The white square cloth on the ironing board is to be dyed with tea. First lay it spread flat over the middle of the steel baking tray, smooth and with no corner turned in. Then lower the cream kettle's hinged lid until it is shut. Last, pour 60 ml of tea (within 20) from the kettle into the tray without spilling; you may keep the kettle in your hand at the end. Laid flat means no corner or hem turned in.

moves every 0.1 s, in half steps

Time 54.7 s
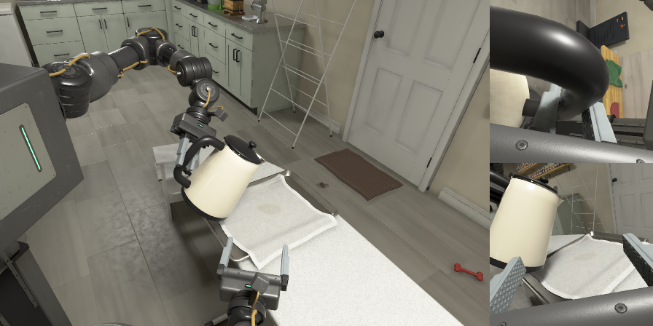C536 R508632366517496599599500483108e441612264 L462617412485553417425439475023e425570514

L483506497508500473500
L489502498507502478500
L493500497505502485500
L497498499502500489500
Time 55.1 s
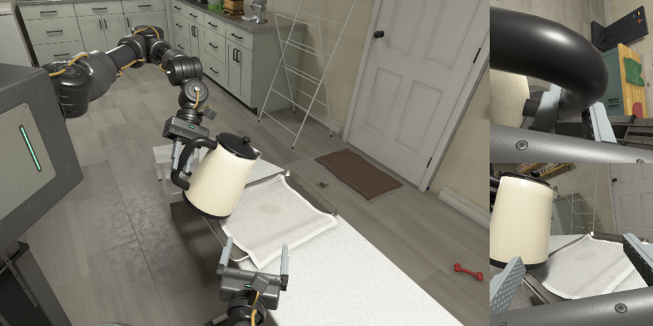C536 R508632366517496599599500483108e441612264 L460619411491558419418450473023e423568514

L498496501503500491500
L498494501503500491500
hold
L500494500502500492500
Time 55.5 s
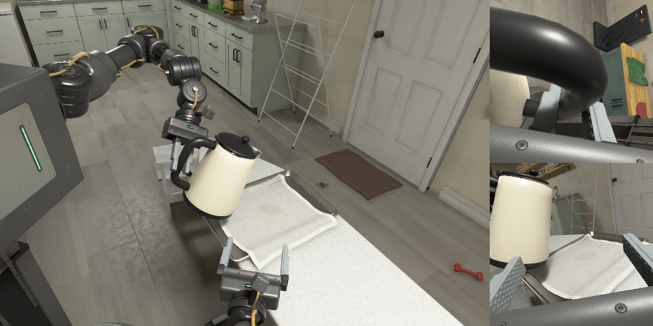C536 R508632366517496599599500483108e441612264 L460619411492558419417452473023e422568514

hold
hold
hold
hold
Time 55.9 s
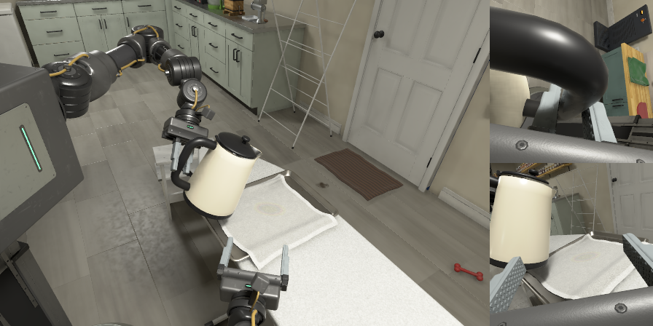C536 R508632366517496599599500483108e441612264 L460619411493559419417452473023e422568515

hold
L498494501502500492500
hold
hold
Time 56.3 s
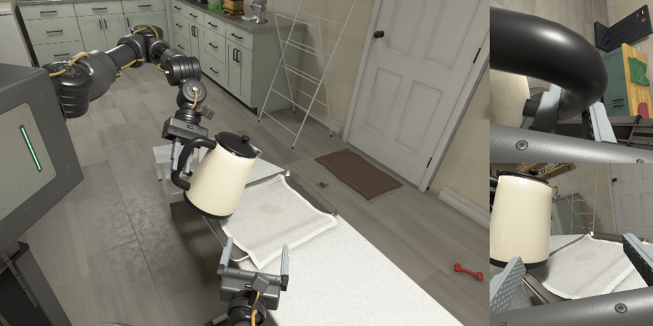C536 R508632366517496599599500483108e441612264 L460619411493559419416452473023e422568515

L500494500
hold
hold
hold
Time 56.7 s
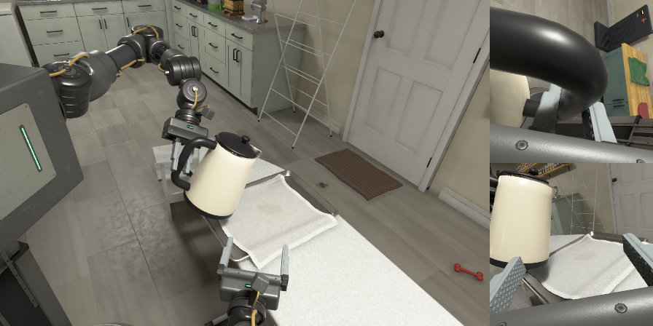C536 R508632366517496599599500483108e441612264 L460619411493559419416452473023e422568515

hold
hold
hold
hold
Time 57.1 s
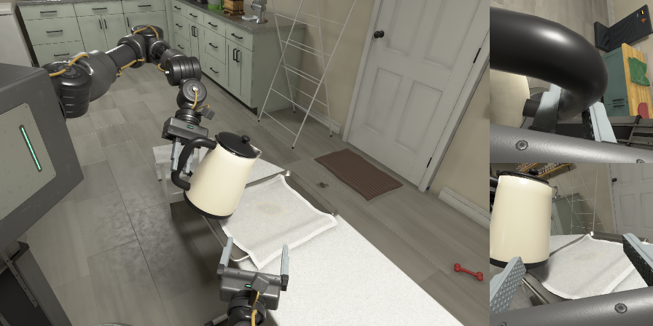C536 R508632366517496599599500483108e441612264 L460619411493559419416452473023e422568515

hold
hold
hold
hold
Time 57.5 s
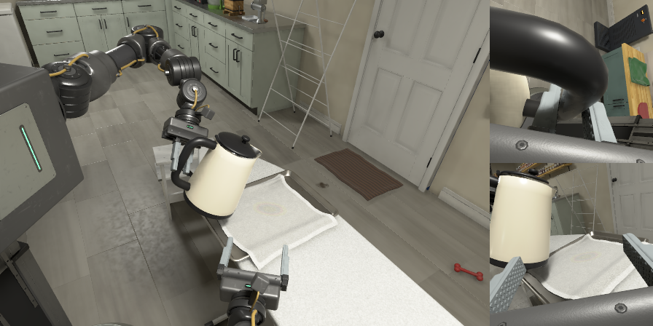C536 R508632366517496599599500483108e441612264 L460619411493559419416452473023e422568515

hold
hold
hold
hold
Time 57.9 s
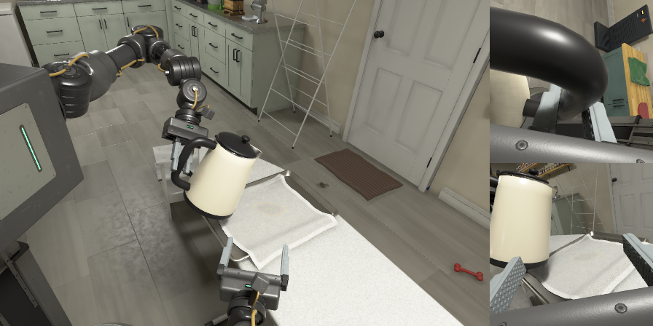C536 R508632366517496599599500483108e441612264 L460619411493559419416452473023e422568515

hold
hold
hold
hold
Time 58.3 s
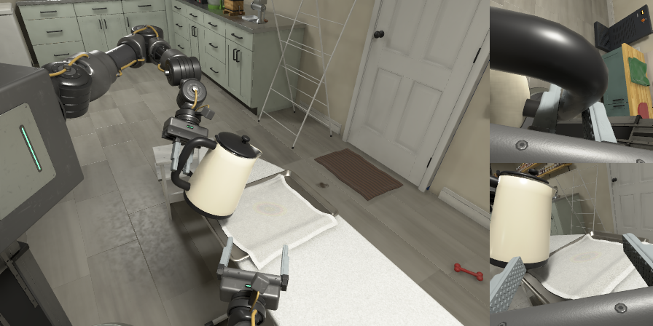C536 R508632366517496599599500483108e441612264 L460619411493559419416452473023e422568515

hold
hold
hold
hold
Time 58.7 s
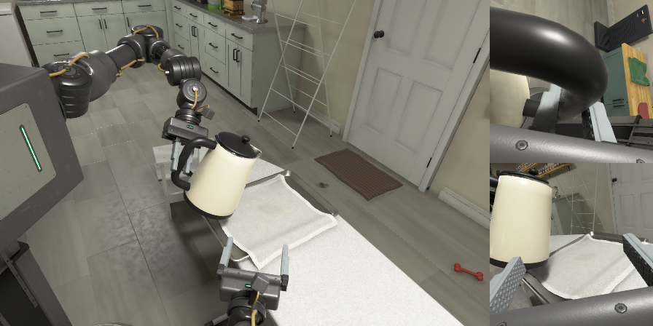C536 R508632366517496599599500483108e441612264 L460619411493559419416452473023e422568515

hold
hold
hold
hold
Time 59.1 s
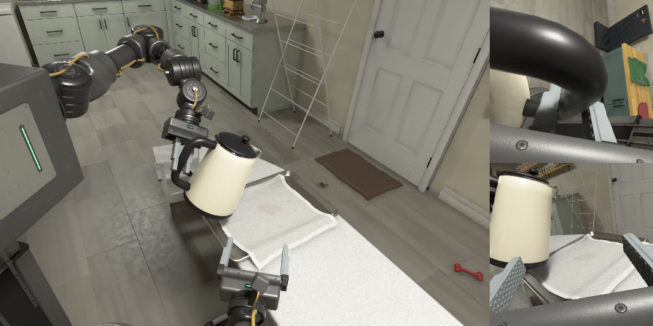C536 R508632366517496599599500483108e441612264 L460619411493559419416452473023e422568515

hold
hold
hold
hold
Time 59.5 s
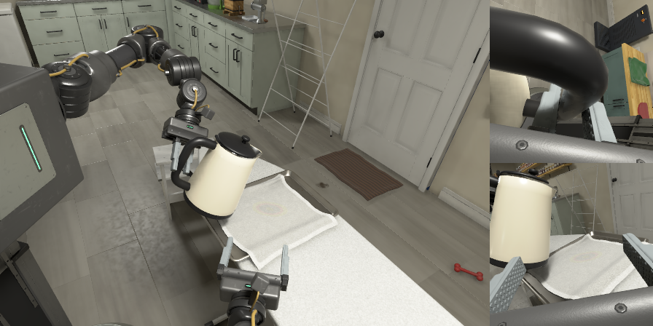C536 R508632366517496599599500483108e441612264 L460619411493559419416452473023e422568515

hold
hold
hold
hold
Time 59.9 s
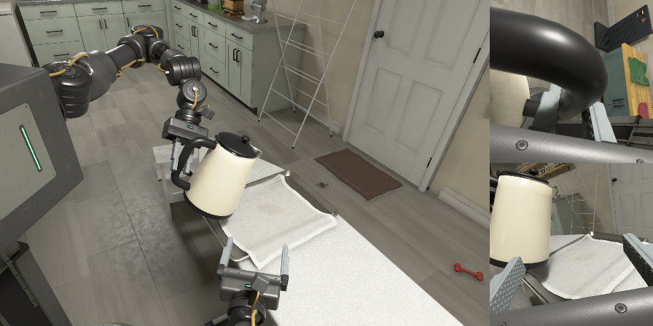C536 R508632366517496599599500483108e441612264 L460619411493559419416452473023e422568515

hold
hold
hold
hold
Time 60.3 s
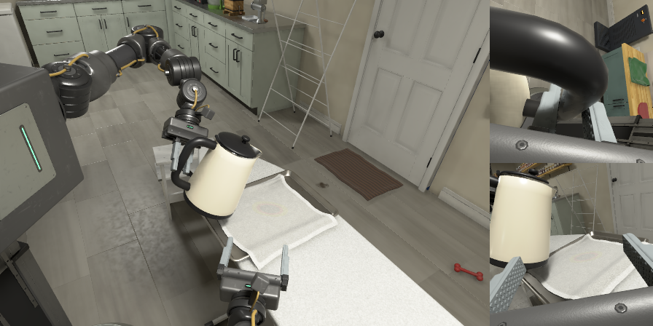C536 R508632366517496599599500483108e441612264 L460619411493559419416452473023e422568515

hold
hold
hold
hold
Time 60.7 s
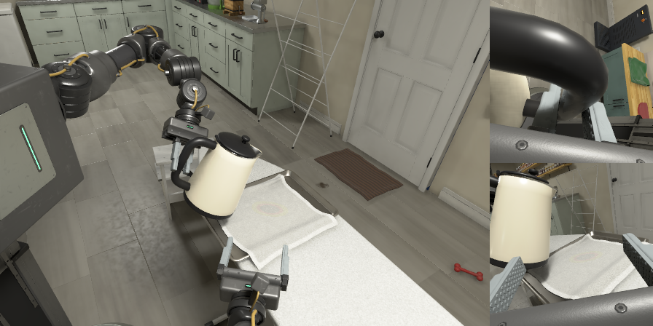C536 R508632366517496599599500483108e441612264 L460619411493559419416452473023e422568515

hold
hold
hold
hold
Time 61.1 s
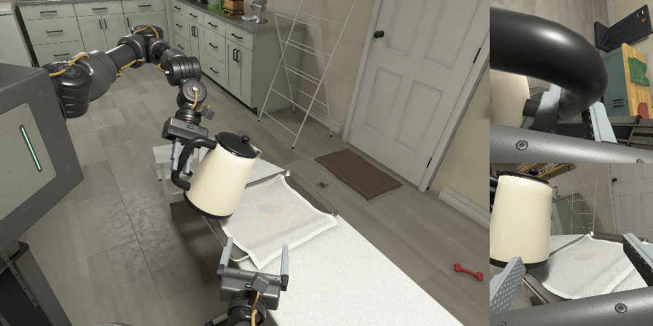C536 R508632366517496599599500483108e441612264 L460619411493559419416452473023e422568515

hold
hold
hold
hold
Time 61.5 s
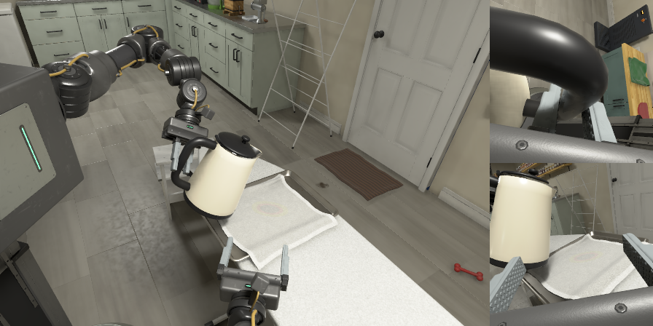C536 R508632366517496599599500483108e441612264 L460619411493559419416452473023e422568515

hold
hold
hold
hold
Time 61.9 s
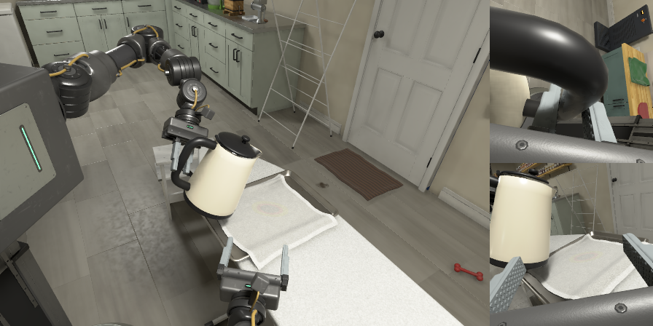C536 R508632366517496599599500483108e441612264 L460619411493559419416452473023e422568515

hold
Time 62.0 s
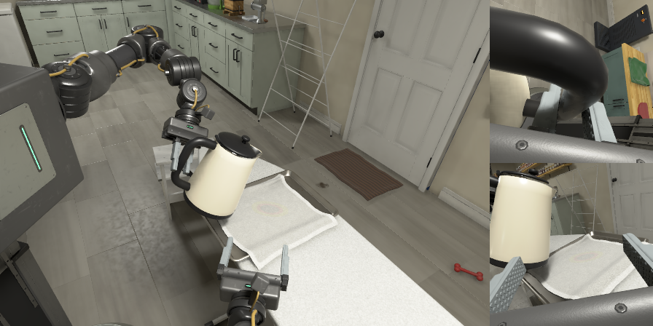C536 R508632366517496599599500483108e441612264 L460619411493559419416452473023e422568515

hold
hold
hold
hold
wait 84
done
